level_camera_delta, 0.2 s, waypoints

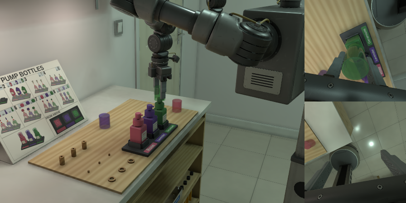R 308 296 1595, 0 100 0, 64 0 77, 110. L 32 428 1208, 0 100 0, 44 0 -90, 46. Base. Camera 595, 0 36 93, 100 0 0

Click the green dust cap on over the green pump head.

R501500500 L499531500501501500488 B500500500
